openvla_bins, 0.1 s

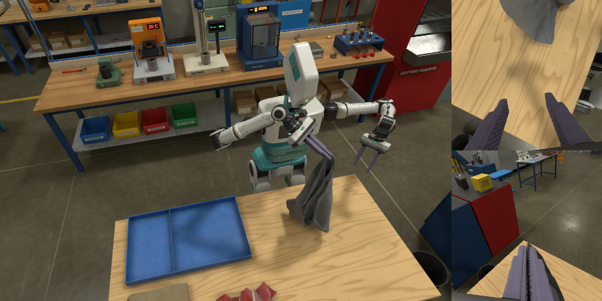R 406 24 1092, 73 68 -5, -65 68 -32, 4. L 718 83 1453, -20 84 50, -69 -48 53, 60. Base. Camera 1386, -4 -71 -70

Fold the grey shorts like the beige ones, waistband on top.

128 128 128 128 128 128 11 128 128 128 128 128 128 120 128 128 128
